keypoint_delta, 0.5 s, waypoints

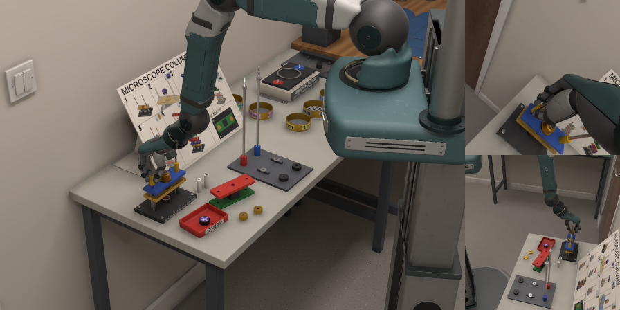R -209 1101 1665, -5 100 1, -86 -5 52, 4, tips 16 37 124, 25 56 126, 7 56 125. Base. Camera 1220, 0 53 85, 100 0 0

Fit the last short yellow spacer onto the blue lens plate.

R501510500496500502504500498t501503499i499498499m500499499 B500500500
